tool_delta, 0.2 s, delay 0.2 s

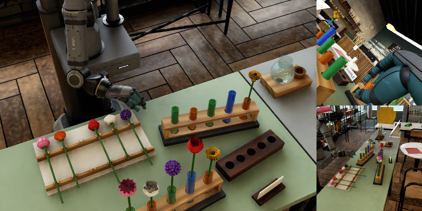R -60 945 814, 59 77 -23, 72 -64 -27, 8, tips 13 24 105, 13 54 105, 5 36 62. Base. Camera 1102, 0 75 66, 100 0 0

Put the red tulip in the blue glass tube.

R466436495509497464499t500499500i500500500m500500500 B500500500
